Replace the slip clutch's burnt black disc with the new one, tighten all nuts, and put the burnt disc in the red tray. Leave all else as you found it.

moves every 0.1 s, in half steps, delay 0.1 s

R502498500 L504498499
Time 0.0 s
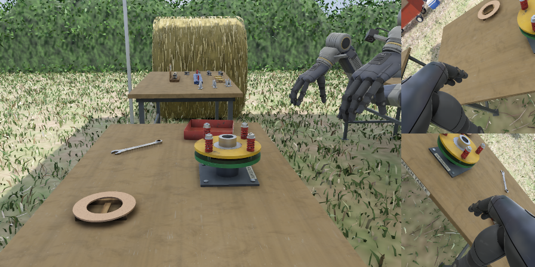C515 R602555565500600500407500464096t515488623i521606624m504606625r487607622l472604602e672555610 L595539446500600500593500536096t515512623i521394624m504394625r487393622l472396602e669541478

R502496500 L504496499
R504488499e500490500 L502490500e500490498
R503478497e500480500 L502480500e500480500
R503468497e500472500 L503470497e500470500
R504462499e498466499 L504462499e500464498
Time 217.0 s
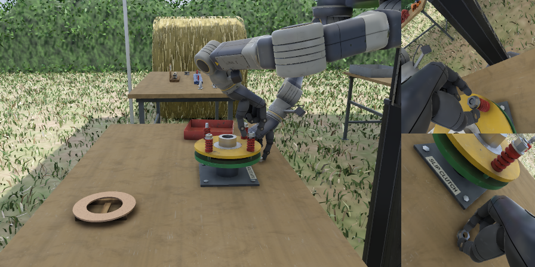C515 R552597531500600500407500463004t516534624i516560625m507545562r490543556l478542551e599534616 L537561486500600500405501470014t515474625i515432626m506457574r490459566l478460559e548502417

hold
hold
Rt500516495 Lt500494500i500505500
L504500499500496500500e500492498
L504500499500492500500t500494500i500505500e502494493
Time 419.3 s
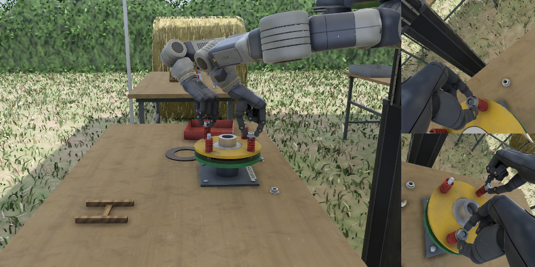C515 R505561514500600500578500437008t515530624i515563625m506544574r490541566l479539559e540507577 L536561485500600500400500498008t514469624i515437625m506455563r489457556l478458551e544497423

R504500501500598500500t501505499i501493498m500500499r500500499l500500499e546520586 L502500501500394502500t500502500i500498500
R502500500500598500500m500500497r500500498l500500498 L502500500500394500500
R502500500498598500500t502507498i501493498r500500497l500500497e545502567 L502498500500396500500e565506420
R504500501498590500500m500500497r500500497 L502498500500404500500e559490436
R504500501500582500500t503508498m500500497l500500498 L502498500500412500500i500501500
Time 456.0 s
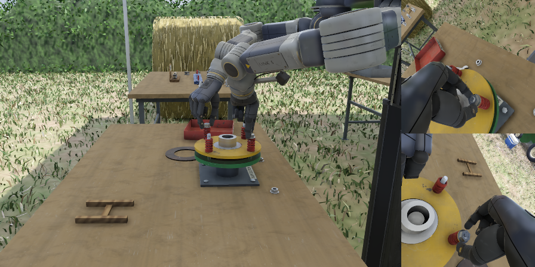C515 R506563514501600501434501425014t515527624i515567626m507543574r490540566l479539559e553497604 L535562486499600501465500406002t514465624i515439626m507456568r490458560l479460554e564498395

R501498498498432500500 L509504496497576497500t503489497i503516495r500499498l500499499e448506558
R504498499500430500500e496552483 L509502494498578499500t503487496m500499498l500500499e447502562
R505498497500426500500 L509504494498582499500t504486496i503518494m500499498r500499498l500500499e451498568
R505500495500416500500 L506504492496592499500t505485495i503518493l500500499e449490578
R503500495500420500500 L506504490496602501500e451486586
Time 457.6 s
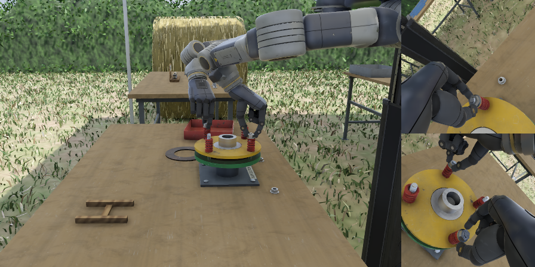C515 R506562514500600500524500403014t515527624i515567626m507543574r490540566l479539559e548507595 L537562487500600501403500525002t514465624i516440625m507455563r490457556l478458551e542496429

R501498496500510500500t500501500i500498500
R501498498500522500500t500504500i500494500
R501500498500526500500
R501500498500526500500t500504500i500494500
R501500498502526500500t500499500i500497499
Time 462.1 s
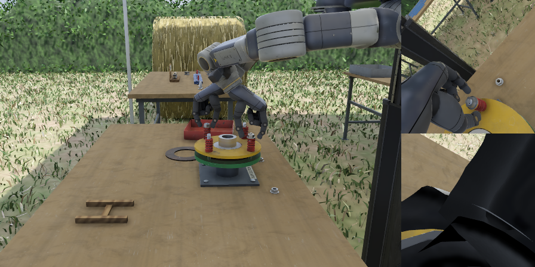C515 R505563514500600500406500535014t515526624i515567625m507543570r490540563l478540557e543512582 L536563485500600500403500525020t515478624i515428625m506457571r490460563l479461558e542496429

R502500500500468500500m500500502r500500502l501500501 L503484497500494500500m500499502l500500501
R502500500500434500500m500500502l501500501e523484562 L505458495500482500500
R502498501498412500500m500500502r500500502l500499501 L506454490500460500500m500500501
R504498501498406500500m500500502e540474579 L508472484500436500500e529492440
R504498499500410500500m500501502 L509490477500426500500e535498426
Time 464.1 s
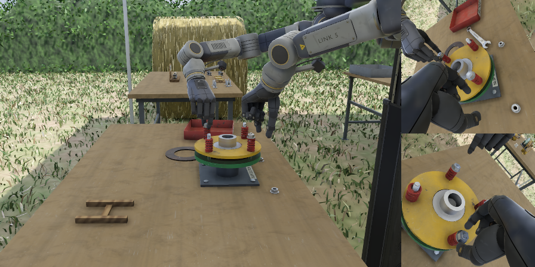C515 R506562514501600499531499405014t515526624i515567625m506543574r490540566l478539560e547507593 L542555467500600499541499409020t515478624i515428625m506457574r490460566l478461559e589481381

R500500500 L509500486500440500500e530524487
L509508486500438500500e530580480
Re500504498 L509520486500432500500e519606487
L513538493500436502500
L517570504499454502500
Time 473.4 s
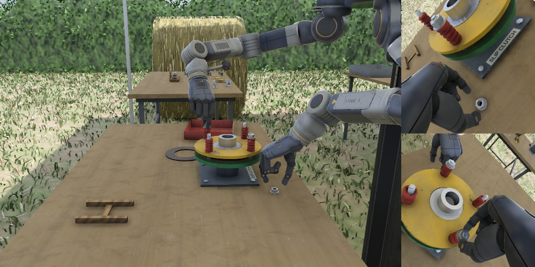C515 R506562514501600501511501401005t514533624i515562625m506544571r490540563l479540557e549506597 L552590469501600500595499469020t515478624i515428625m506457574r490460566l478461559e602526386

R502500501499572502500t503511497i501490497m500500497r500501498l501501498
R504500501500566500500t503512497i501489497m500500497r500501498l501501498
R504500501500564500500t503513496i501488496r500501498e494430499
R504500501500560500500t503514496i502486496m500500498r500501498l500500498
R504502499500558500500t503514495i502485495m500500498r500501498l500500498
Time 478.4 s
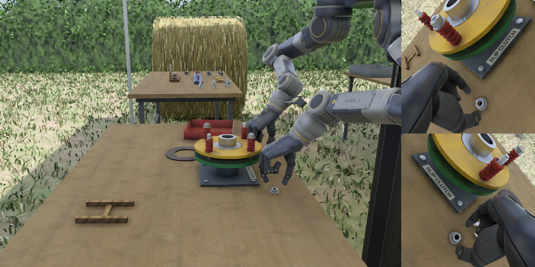C515 R552590531501600500407501463021t515522624i515572626m507544574r490540566l478540559e580520618 L552590469501600500595499469020t515478624i515428625m506457574r490460566l478461559e601526386

hold
hold
L502498501
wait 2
R502516500500488500500t500502500i500497500 L502516501500498502500t500497500i500502500
R502532500500480500500t501503500i501496500 L503530503
R502534501500484500500t501508499i501491498m500500498r500500498l501500499 L501530504500498500500t501492499i501508499m500500498r500500498l501500499
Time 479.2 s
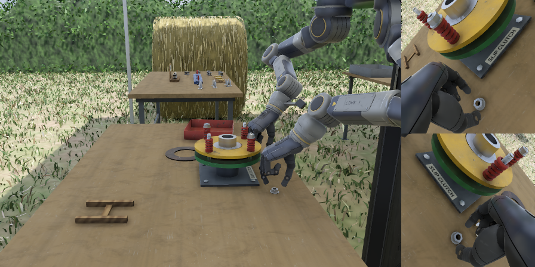C515 R552592531501600500409501458019t515523624i515570626m507544574r490540566l478540559e580519618 L552593469500600500595500470018t515476624i515429625m506457574r490460566l478461559e602528387

R502526500t500502500i500497499m499500500r500500501l501500500 L500524500t500499500i500501500m500500501r500500501l501500500
R502514500t500506499i500493499m500500499r500500499l501500499 L502514500t500493499i500506499m500500499r500500499l500500499
Rt499498501i499503501m500500501r500500501l500499501 Lt499503501i499498501m500500501r500500501l500500501
hold
Rt500497501 Lt500505501
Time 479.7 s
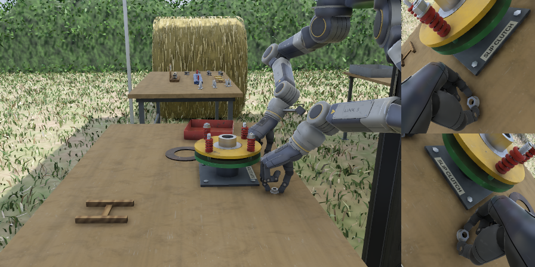C515 R552597531501600500412501453012t515528624i515565625m506544574r490540566l479539559e580520618 L552597470500600500596500470011t515471624i515434625m506457573r490460566l479461559e603530388

Ri500503500 Lt500504500
Li500498500
Lt500503500
R500500500 Li499497500
hold
Lt500501500
Rt500500499
hold
Rt500506500i500496501 Lt500495500i500504500
Rt500504500i500497500
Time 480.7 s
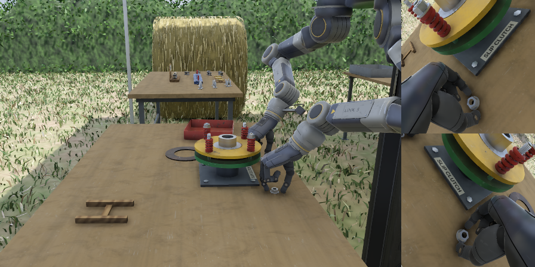C515 R552597531501600500412501453016t515526624i515569625m506544574r490540566l479539560e579520618 L552597470500600500596500470017t515476624i515431625m506457574r490460566l479461560e603530388

R502500500t500504500i500495500 Lt500495500i500505500
Rt500504500i500494500 Lt500495500i501505500
Ri500495500 Li501506500
Rt500504500i501493500 L504502499t500496500i501506500
Rt500504500i501493500 Lt500496500i501506500
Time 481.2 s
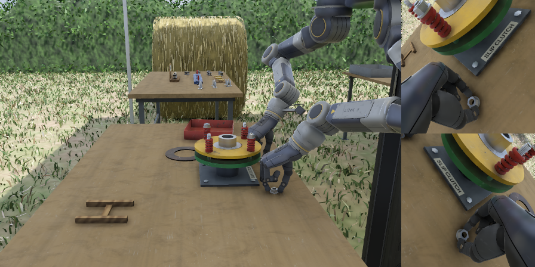C515 R552597531501600500412500453006t515532624i515563626m506544574r490540566l479539560e580520618 L552597470500600500596500470007t515469624i515436626m506457574r490460566l479461560e603530388

Rt500503499i501494498 Lt500495500i501507500
Rt501509497i502489496m500500498r500500498l500501498 Lt500497499i501506498
Rt502516494i503484493m500500497r500500497l501500497 Lt501491497i502513496m500500498r500499498l500500498
Rt502517494i503484494m500500497r500500497l501501497 Lt502484494i503518493m500500497r500500497
Rt501517494i502483494m500500497r500500497l501501497 Lt502482494i503518493m500500497r500500497l501500497
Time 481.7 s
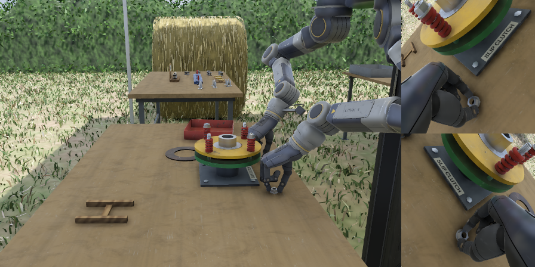C515 R552597531501600500411501453004t515533624i516560626m506544572r490540564l479539558e580520618 L552597470500600500596500471004t515467625i516439626m506457573r490460566l479461559e603530388

R502484500i502483494m500500497r500500497 L504488499500498498500i503519493m500500497r500500497
R500460500m500500497r500500497l500500498e484472504 L502464500500496498500m500500497r500500497l501499498
R495430505500498500500t502517495m500500497r500500497l500500498e480446509 L497432497500486500500t502482494m500500497r500500497l500500498
R486404512500496502500e478414518 L492408492500468502500m500500497r500500497l500500498
R483388514500494500500m500500497r500501497l500501498 L489392488500454500500
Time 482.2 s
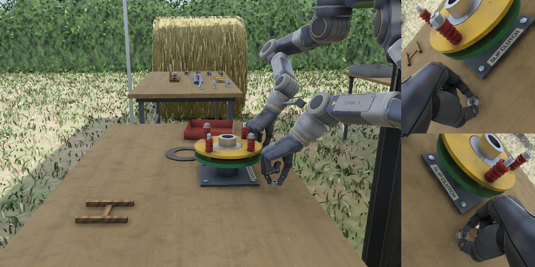C515 R551588531501600500412501453003t515534624i516560626m507544568r490540560l479540554e577513619 L551589469500600500597500476003t515466624i516440626m506456568r490460561l479460555e603529388

R483384516500494500500 L486386487498448500500m500500497r500499497l500499498
R486408512500494500500t502517494m500500497l500501498 L491408488498458500500
R492450502 L495450495500474498500
R494476493500498500500m500501498r500501499l500501499 L494478499500486500500m500499498r500499499l500499498
R494484493 L494486499500490500500
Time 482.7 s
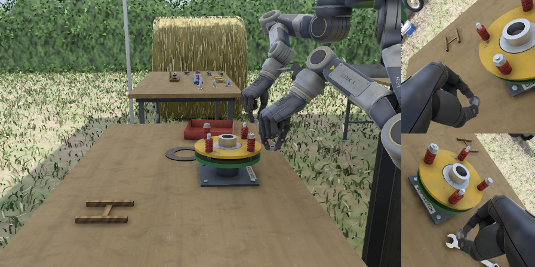C515 R547563534501600500414501449003t515534624i515560626m507544564r490541557l478541551e575486622 L548564466500600500599500513003t515466624i516440626m507456565r490459557l478459553e597543401

R495486495 L494484499498490500500
R497486495500498500500r499502499 L494484501498490500500r499499499
R496486493 L494484501500490500500
R494484493 L494484501500490500500
R495484495e494478493 L494486499500490500500
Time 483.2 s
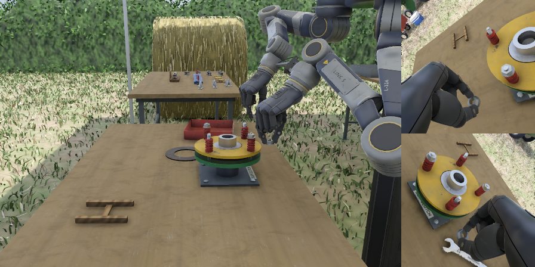C515 R545559532501600500415501447004t515534624i515560626m507545563r490543556l478542551e573481621 L546560467500600500597500523003t515466624i516440626m507455563r490458556l478458551e591547407

R497484495500498500500e494476493 L494486501500492502500e466488504
R496484493e497484495 L494486508502494501500e428432466
R496484493500498500500e497492497 L493484506500494500500e394374444
R493486487500498500500e490504494 L487484499498486499500e388348455
R477490454500494500500e450524471 L457486510500470498500e395376509
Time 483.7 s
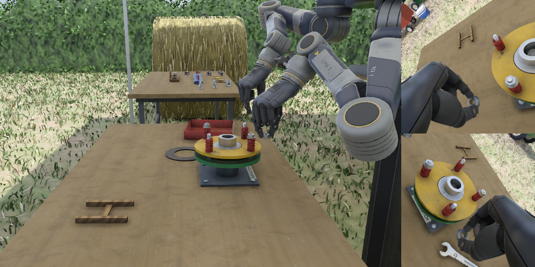C515 R544555531501600500416501446004t515534624i515560626m507545563r490543556l478542551e572477619 L544556468500600500595500530004t515466624i516440626m507455563r490458556l478458551e575533403

R463498423500492500500e414530441 L421488532500458500500e402416555
R466514428500494500500e421528439 L404494544500456500500e413432575
R480524453500496502500e453528458 L404498546500456500500e428434575
R495516479 L408500545500458500500t503482494r500499500e439430579
L414502544500460502500e451436580
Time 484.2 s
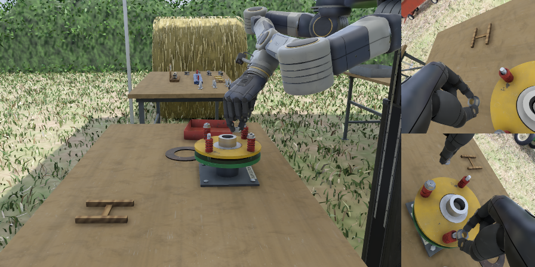C515 R535557516501600501419501442004t515534624i515560626m507545563r490543556l478542551e556484607 L523554476501600500579500562003t515466624i516440626m507455563r490458556l478458551e549507416

R506498501498500500500 L434512533500470502500e470456561
R504500501 L459522518500482502500e483474541
L481518505500492502500e493490520
hold
hold
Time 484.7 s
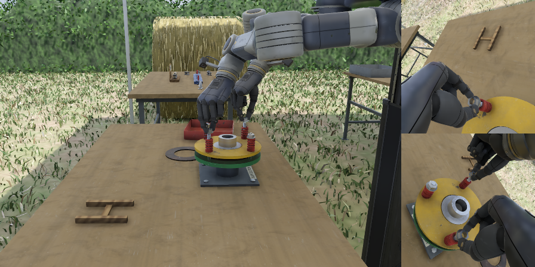C515 R536557516501600500419501442004t515534624i515560626m507545563r490543556l478542551e555485607 L507558484500600500561500579004t516466624i516440626m507455563r490457556l478458551e541496431

hold
hold
hold
R500506500500502500500t503517494 L502504501500490500500e497494511
R500512500500504500500 L502508501500482500500e493486522
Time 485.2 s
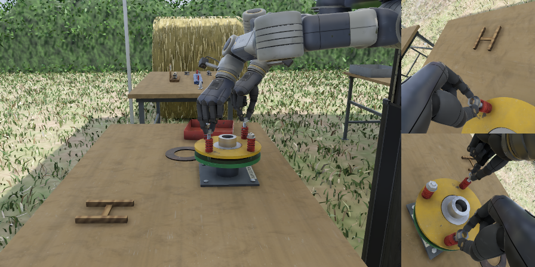C515 R536557515501600500419501442004t515534624i515560626m507545563r490543556l478542551e555485607 L507558484500600500562500579004t516466624i516440626m507455563r490457556l478458551e541496431

R500514500 L502510501500486500500e496492515
R502514500 L502510500e499502504
R502508500 L504508499e500502500
hold
hold
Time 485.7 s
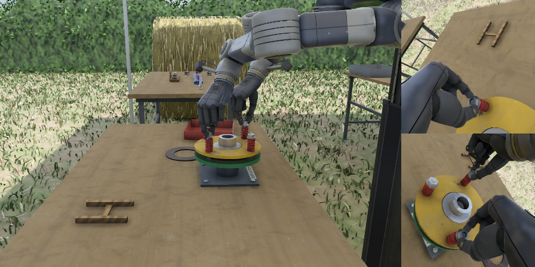C515 R535561516501600500418501443004t516534624i515560626m507545563r490543556l478542551e555488607 L507561484500600500554500584004t516466624i516440626m507455563r490457556l478458551e541495434

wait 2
Rt501509497i502491497
Rt499500500i500499500
Rt500499500i500501500
Rt500498500i499503500
Rt500497500i499504500
Rt500495500i500506500m500500502r500499502l500499501
Ri500504500m500500504r501496504l501498505
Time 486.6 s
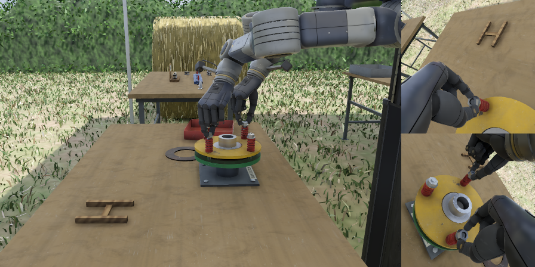C515 R535561516501600500418501443010t516530625i515564626m507545563r490543556l478542551e555488607 L507561484500600500554500584004t516466624i516440626m507455563r490457556l478458551e541495434

Rt499497500m500500505r500499505l500499503 Li502517494
Rm500499508r500499503l501499505
Rr500501504l501499504
Rm499499504e502514501 L501500498
Rm499500502r500501503l500500502e511546510
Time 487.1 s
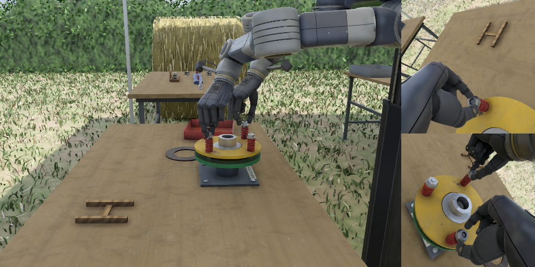C515 R535561516501600500418501443015t515526625i515568626m507544572r490541562l479539558e555488607 L507561484500600500554500584004t516466624i516440626m507455563r490457556l478458551e541495434

Rr500500502e520576514
Rm500500501l500500501e523582511
Rm500500501r500499501e524578506
Rr500499501e525578500
Re528580495
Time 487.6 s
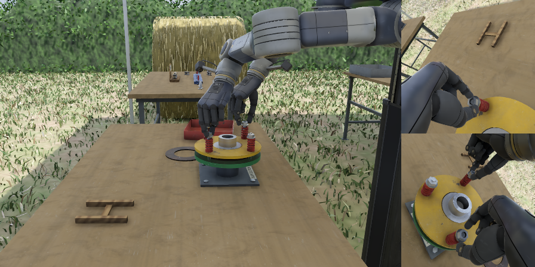C515 R535561516501600500418501443015t515526625i515568626m506543574r490541565l478539559e560506610 L507561484500600500554500584004t516466624i516440626m507455563r490457556l478458551e541495434

Re531578490
Re531574484
Re532574480
Re533572475
Re534566471
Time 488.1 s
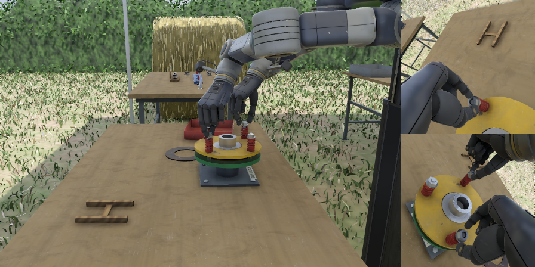C515 R535561516501600500418501443015t515526625i515568626m506543574r490540566l478539559e569527607 L507561484500600500554500584004t516466624i516440626m507455563r490457556l478458551e541495434

R501500498500494500500e524540482 L501500498500506500500
R501500498500486500500e511508502 L501500498500514500500
R502500500500456500500 L501500498500542500500
R504500499502420500500 L501500498500574502500e517480444
R502498500500404500500e485448530 L502500500502588501500e526470428
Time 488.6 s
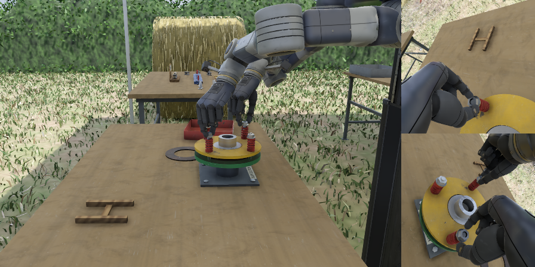C515 R536561516501600501435501424015t515526625i515568626m506543574r490540566l478539559e574534605 L507561484500600499572500569004t517467625i516440626m507455563r490457556l478458551e541494430

R500498498498402500500 L502500500502590500500
R500498498498400500500 L502500500500592500500e542478418
R500498498498396500500 L502502500500596500500e547476423
R502498500498394499500 L504500499502596500500
R504498499498398499500 L504502499501594498500e543468446
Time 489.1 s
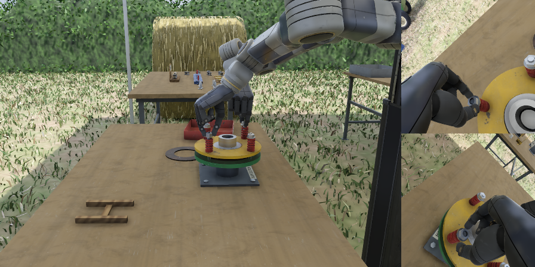C515 R535561516500600501524501403015t515526625i515568626m506543574r490540566l478539559e565523607 L507561484500600499599500487003t517466624i515440626m507455563r490457556l478458551e551486410

R503498497498408500500 L504502501502586500500t499482493i503518493e526444479
R504498499500426500500 L504502501502568500500
R502498501500440500500e456472455 L504500501502554500500
R500498502500444500500 L502500500500550500500t500484494i503520493
R502500501500456500500 L502500501500552500500e510570475
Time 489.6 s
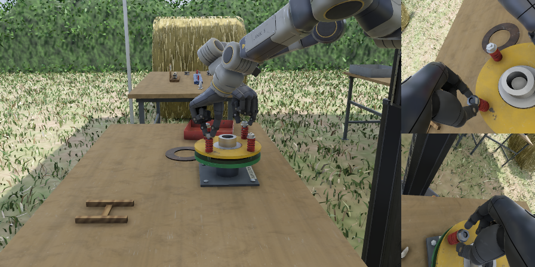C515 R535560516501600500584499446015t515526625i515568626m506543574r490540566l478539559e550516593 L507561484500600500569500427003t516464624i515438626m507455563r490457556l478458551e558476402

R503500497500478500500e492498483 L502500501500558500500e512618474
L504500501502562500500e508630492
R502500501 L504500501500568500500e497608515
Re499494502 L504500499498582500500
L504502499498594500500
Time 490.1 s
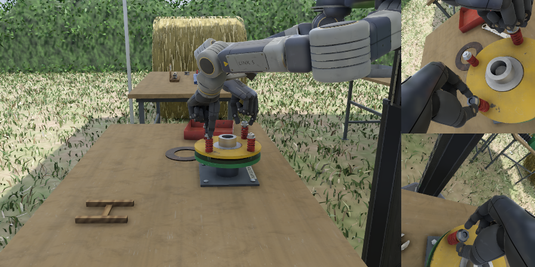C515 R535561515501600500591499459015t515526625i515568626m506543574r490540566l478539559e546514588 L507561484500600500516500401003t515465624i515438626m507455563r490457556l478458551e560502399

L504502499500600500500
L504500499500602500500e441494586
L506500499498600500500
L506500499498588500500e451470588
L504500499498550500500
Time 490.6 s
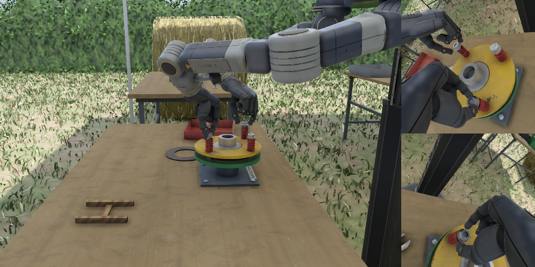C515 R535561516501600500591499459015t515526625i515568626m506543574r490540566l478539559e546513588 L507561484500600501431501428003t514466624i515439626m507455563r490457556l478458551e547505419

hold
L505500497498502500500
hold
hold
hold
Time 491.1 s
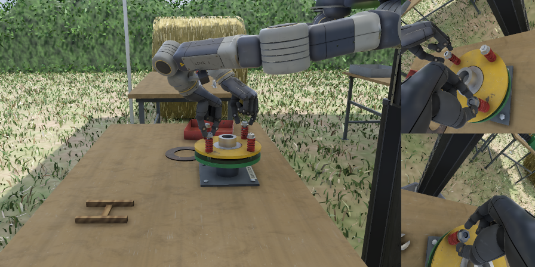C515 R535561516501600500591499459015t515526625i515568626m506543574r490540566l478539559e546514588 L507561484501600501421501438003t514466624i515440626m507455563r490457556l478458551e544502426

hold
R504500499
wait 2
R503500497500504502500t500502500i500497500 Lt503484495i503516495
R503500495500510502500t500506500i500493500 Lt501493498i501507498
R503498497500514500500 L503500497498494500500t500501500i500499500
R504498499500520500500t500505500i500497500 L503500497498480500500t500502500i500498500
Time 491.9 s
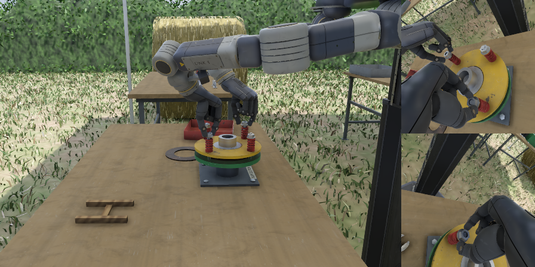C515 R535561515501600500589500454009t515530625i515564626m506544574r490540566l478539559e547514589 L507561485501600501422501438005t514467624i515440626m507455563r490457556l478458551e544502426

R502500500500548500500t500505500i500499499 L503500497499446502500t500502500i500497500
R502500500500578500500t501504499i501493498e547520559 L501500498499412502500t500503500i499497500e544512417
R504500499500592502500t501507497i501489497m500500498r500500498l500500499 L501498498500396502500t501506500i499494500m500501503r500501502l500501501
R504500501500594502500t502507497m500500497r500500497l500500498e560518561 L502498500500396502500t501504500i499495499m500500504r500500504l501502505e556496418
R502500501500588500500t502510497i501490497m500500497r500500497l501500497 L502500501500402500500i500497499m500502506r500501504l500501504
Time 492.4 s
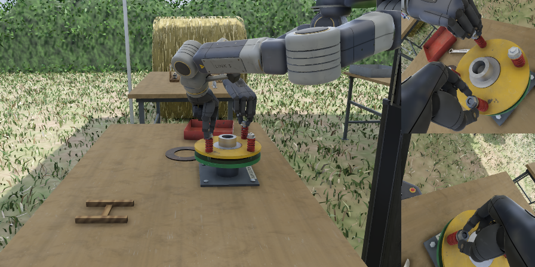C515 R536561515500600501546501411005t514532624i516560625m506544573r490540565l478539559e556518600 L507561484500600499479499402013t514473624i515433626m507456565r490458557l478459552e553504409

R502500501500582500500t503512497i501490497m500500497r500500497 L502498501502408500500i500500499m500500507r500503504l500501503e534456453
R502500501500572500500i502489497m500500497r500500497l501501498 L502498500502422501500i500501500r500503504l500500502e516434473
R502500501498558500500t504513496i502488496m500500497l500500498 L502498500500436502500m500499504r500501505
R502500500500550500500t504514496i502487496m500500497r500501498l500500498 L502498501500444500500l501500502
R504500499502548500500t504515495i502486495m500500497r500501498l500500498 L502498501500446500500e489436515
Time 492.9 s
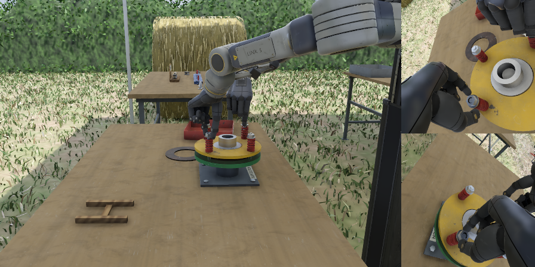C515 R535561515500600500479500402005t514532624i516560626m506544568r490540560l479540555e569522611 L507561484500600499551500414015t515474624i515432625m507456573r490460565l478460556e560491398

R504500499500548500500t504517495i503485495m500500497l500501498 L502500501500446500500l500500502e485440522
R504500499500548500500t504518494i503484494m500500497r499501498l500501498 L502498501502448500500l500500502
R504500499502548500500 L502498500502446500500e487498515
R506500499502548500500 L502500500500444500500
R506500499502560500500m500501499r500501498l500501499 L502498500500432500500
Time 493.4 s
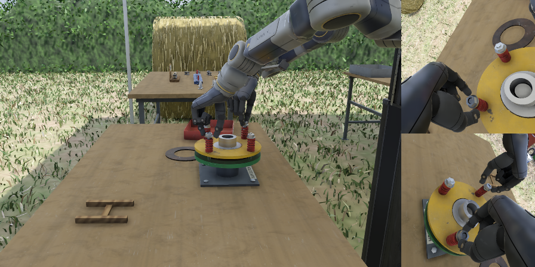C515 R535561515501600500438500422004t514533624i516559625m506544564r490542558l478541552e572526610 L507561484501600500586499450015t515474624i515432625m507456574r490460566l478460559e557480402

R504500499502578500500 L500498500500412500500e460532547
R503500497502590500500 L500498500500400500500
R503500497502594500500e451542407 L500498500500396502500e447528585
R503500497502570501500 L502500500498394500500
R503498497502532501500 L503500497498394499500e459528592
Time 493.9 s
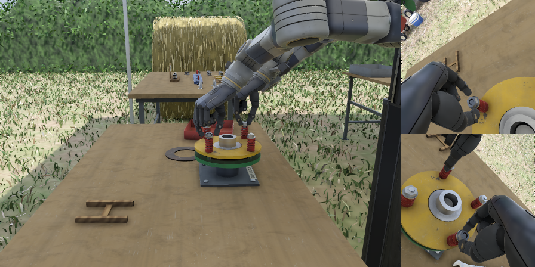C515 R535561515501600499401501486005t514533624i516559625m506545563r490543556l478542551e566537595 L507561484500600501594500534015t515474624i515432625m507456574r490460566l478460559e547488416

Rt506517494m500500499 L506500499500422498500
L506500501500464500500
hold
hold
hold
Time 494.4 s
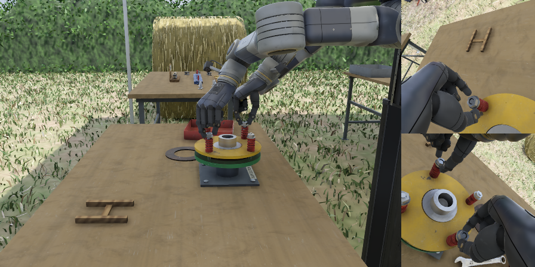C515 R535561516500600499400500494005t515533624i516559625m506545563r490543556l478542551e564539590 L507561484500600500569500572015t515474624i515432625m507456574r490460566l478460559e542493429

hold
Rt503513496i501489496 L500502498500516498500t500495500i500505500
Rt501504499i500497499 L500504498500530500500
R503500495502492500500t500499500i500501500 L501502498500528500500t500495500i500505500
R503500497502480500500t500498500i500502500 L501498498500526500500t500501500i500505500
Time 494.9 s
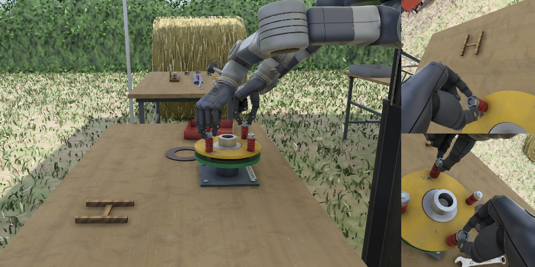C515 R535561515500600499400500493006t514532624i516560626m506545563r490543556l478542551e564539590 L507562484500600500579500562009t515470624i515436626m507456574r490460566l478460559e542492427

R502500500501446498500t501497500i500503500 L501500498500552500500t501497499i501504499e516480457
R502502500501410498500t501496500i500505500m500500501r500500501 L502500500500584500500t501493498i501507498m500500499r500500498l501500499
R504500501500398500500t500496500i500505500m500500502r500498503l500500503e536440588 L504500501502596500500t500492498i501505498m500500497r500500497l501500498e544474419
R504500501500398500500t500498500m500499507r500498506l501498505 L504500499502596500500t499492498i501506498l500500498
R500500502500402500500m500500506r500499504l501497504 L504500499502592500500m500500497r500499498l500500498e545472440
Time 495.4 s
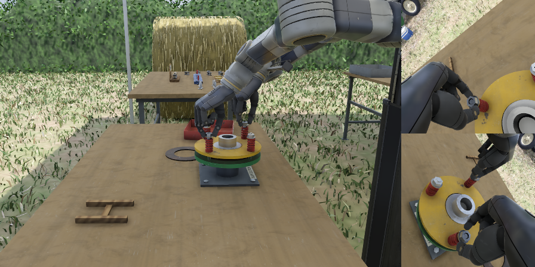C515 R536561515501600501427501432014t515527624i516566626m506545564r490541558l478542553e570530605 L507561484501600500600499501006t516468624i515438625m507456572r490460564l479460558e549487413

R498500500498406499500i499500500l501498504 L504502499502590500500r500499498l500500498e537458458
R498496500498418499500m500500502r500500502 L504502499502578500500t499495499e524450480
R500496500496436501500m500500502e481488488 L504500499502560500500
R502498500498446500500m500500502r500500502l500500502 L504500499502550500500
R502500500500448500500m500500502r500500502 L502502500500548500500
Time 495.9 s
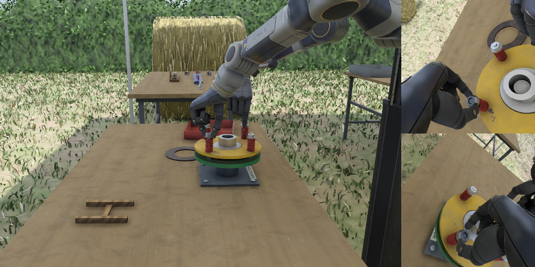C515 R536561515500600500494500400015t515526624i515567626m506544570r490541563l479539558e567518611 L507561484500600499576499434005t516467624i515438625m507456570r490459562l478460556e557476403

R502500500500446500500m500500502r500500502 L501502498500550500500e509564477
R502500500500444500500r500500502 L501500498500554500500e513610470
R501498498500440500500m500500502 L502500500502558500500e511622485
R502500500500436500500 L504500499502562500500e502610508
R502500500500422500500m500499501 L503502497500576500500
